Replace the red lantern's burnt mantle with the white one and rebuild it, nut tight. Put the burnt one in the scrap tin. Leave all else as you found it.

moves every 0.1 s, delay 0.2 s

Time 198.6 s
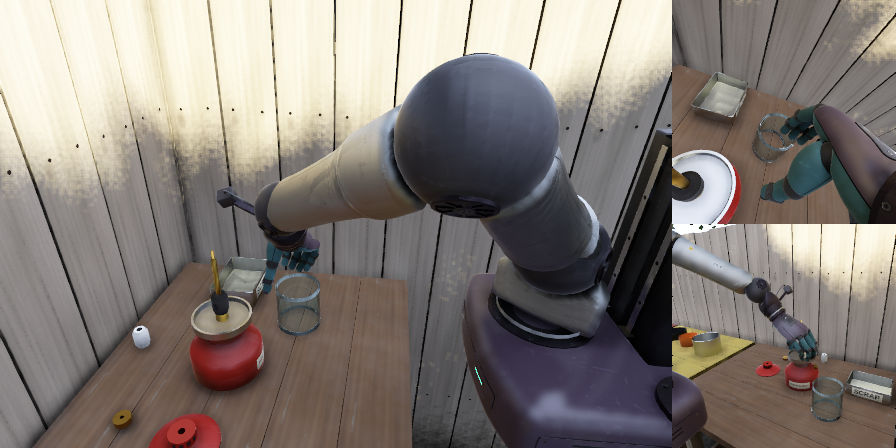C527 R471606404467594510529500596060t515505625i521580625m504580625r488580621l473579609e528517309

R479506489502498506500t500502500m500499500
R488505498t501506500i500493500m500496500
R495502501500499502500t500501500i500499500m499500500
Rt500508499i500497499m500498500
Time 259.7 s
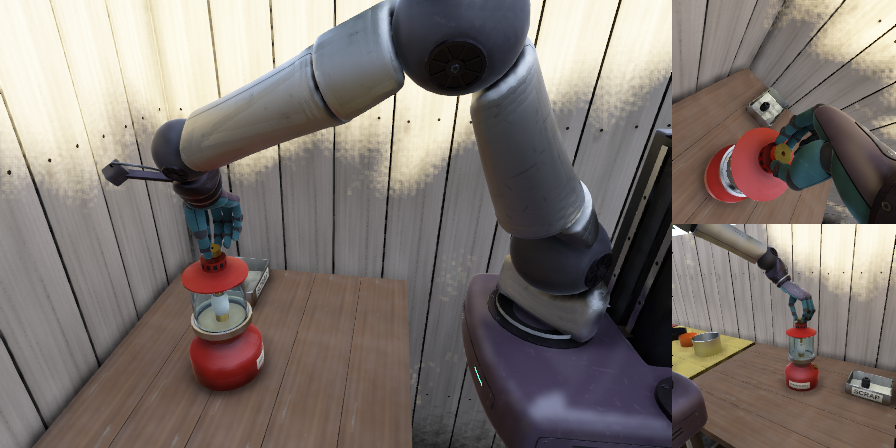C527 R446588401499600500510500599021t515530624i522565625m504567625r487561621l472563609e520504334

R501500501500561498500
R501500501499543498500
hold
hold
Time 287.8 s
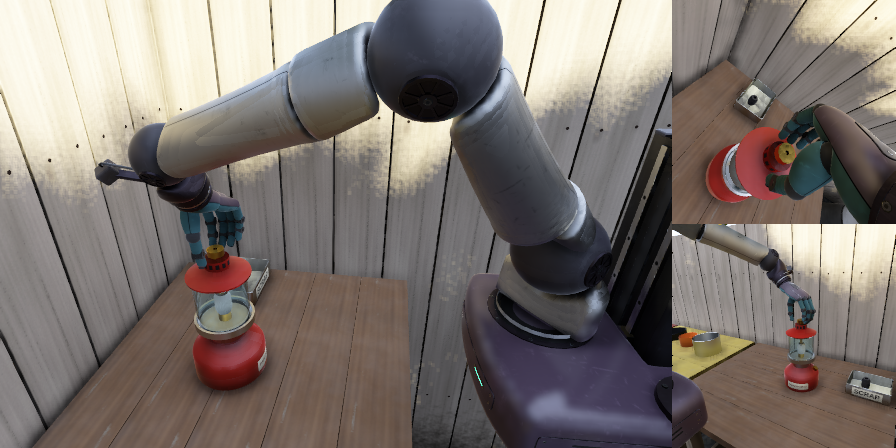C527 R446589401500600500511500599049t515514624i521577626m504578625r487577622l473580609e519505334

R500499501
hold
R500499501
R500499501
R500498501
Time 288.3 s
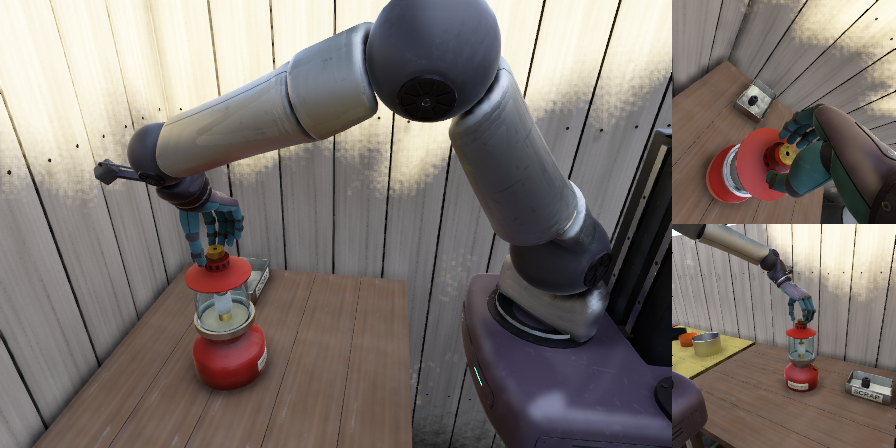C527 R446589401500600500511500599047t515516624i521577626m504578625r487578622l473580609e519505334

R501494501
R501488501
R502480501500499500500
R502474500500497500500t500494500i500506500m500506500r500507500l500506500
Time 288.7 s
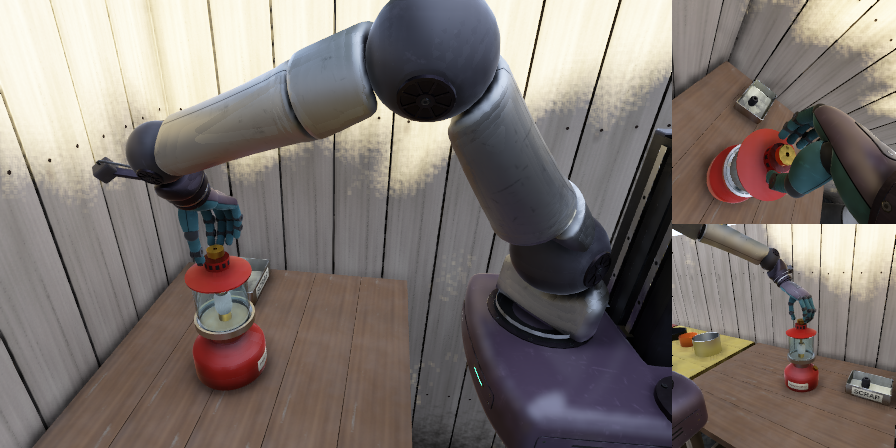C527 R445587401500600500511500599047t515516624i521577626m504578625r487578622l473580609e520504335

R507468495500494500500t500493500i500507500m500507500l500505500
R513466487500490500500r500506500
R525473474500486500500l500503500
R534483462500482500500l500502500
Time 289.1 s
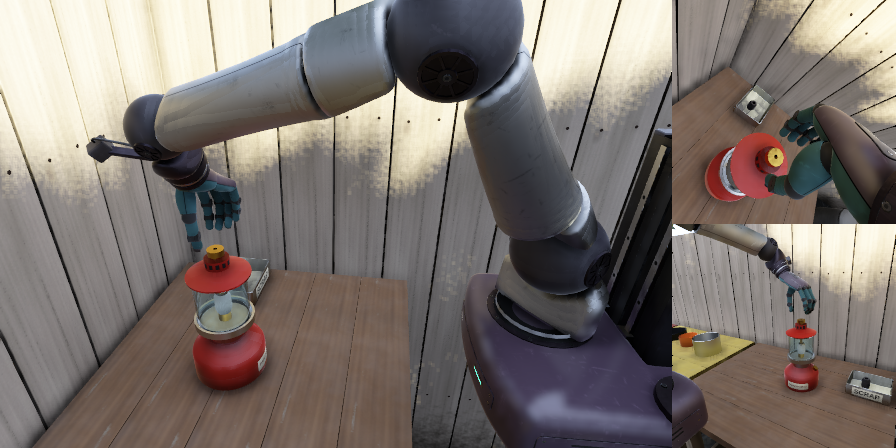C527 R447577399500600500504500600059t515510624i521584626m504584625r487584622l472585609e526499335

R538490456500482500500
R537491457500483500500
R530492466500487499500
R521493476499491499500
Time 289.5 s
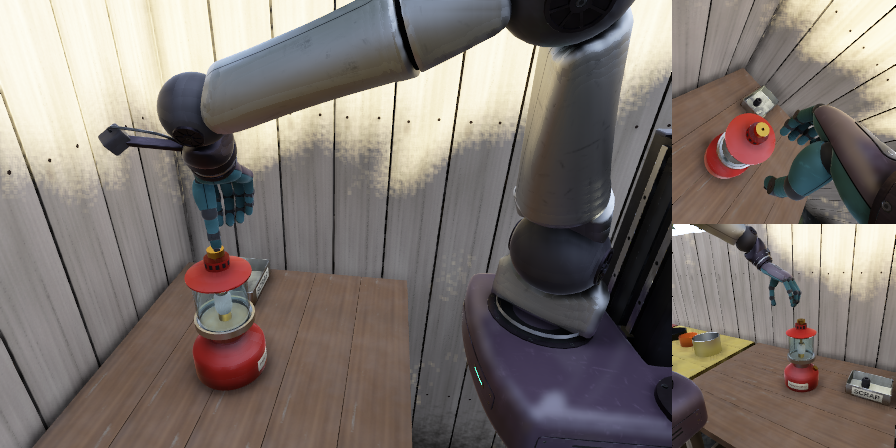C527 R460571383499600501481499598060t515509624i521584626m504584625r487585622l472587609e546488335

R512496488
R506498495
hold
R501499501500500500500
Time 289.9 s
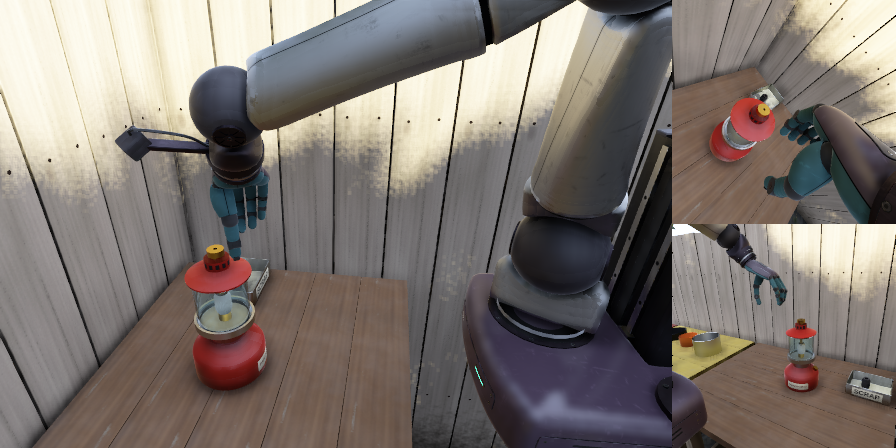C527 R464570378500600500476500597060t515509624i521584626m504584625r487585622l472587609e555485338

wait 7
R502499502
hold
hold
hold
hold
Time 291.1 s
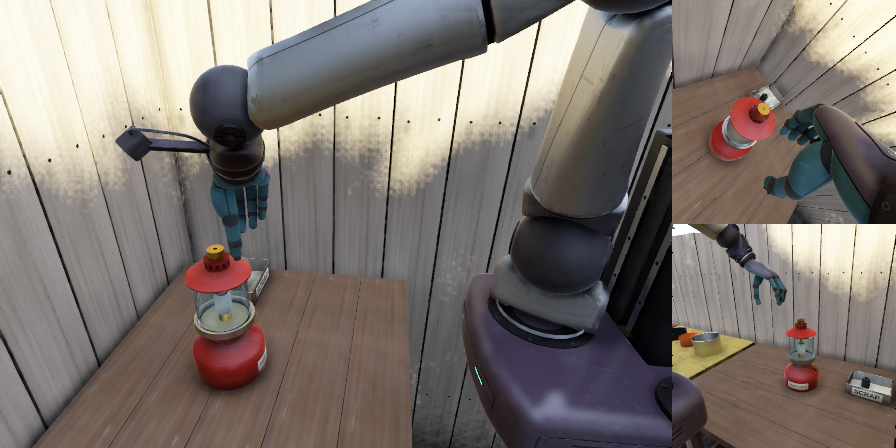C527 R464570378500600500476500597060t515509624i521584626m504584625r487585622l472587609e555485338

hold
hold
hold
hold
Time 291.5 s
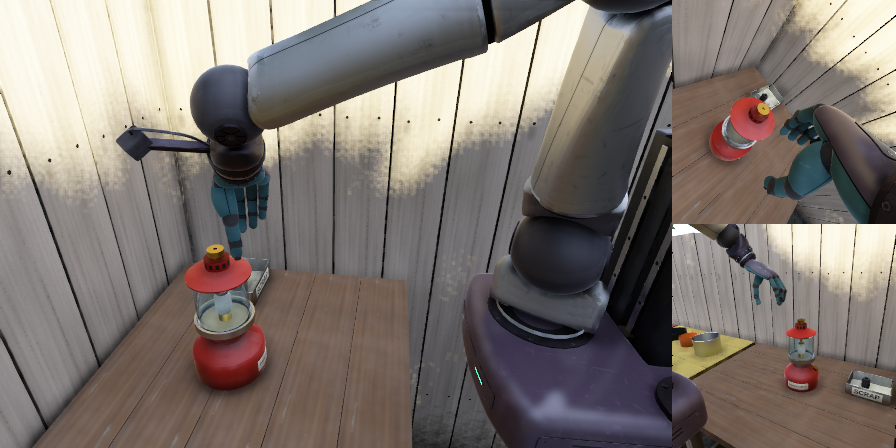C527 R464570379500600500476500597060t515509624i521584626m504584625r487585622l472587609e555485338

hold
hold
hold
hold
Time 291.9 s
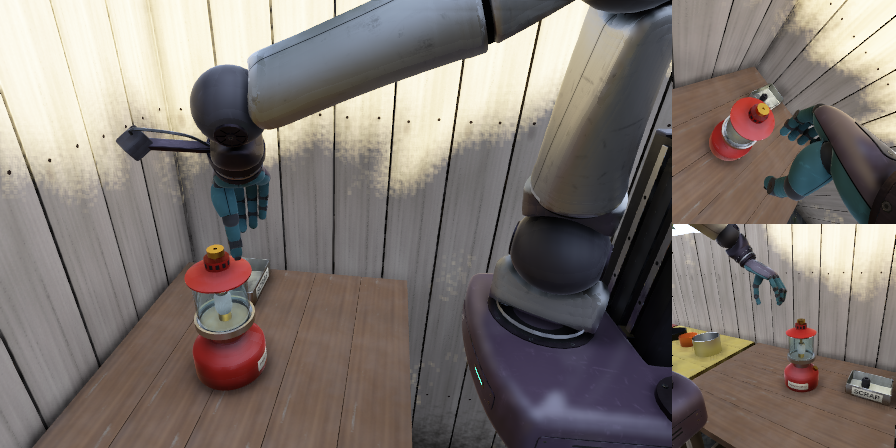C527 R464570379500600500476500597060t515509624i521584626m504584625r487585622l472587609e555485338

done
